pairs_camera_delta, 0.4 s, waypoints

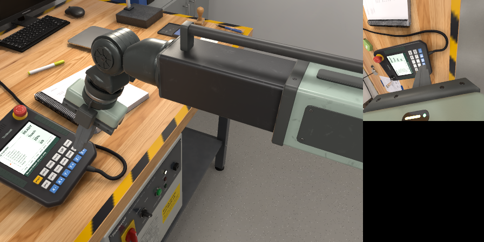R -217 48 720, -43 64 64, 85 53 3, 0. Camera 1514, 0 -76 -64

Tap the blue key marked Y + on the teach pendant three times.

position x=-3 y=+5 z=-7 rotation rx=-0.2 ry=-0.1 rz=-0.1
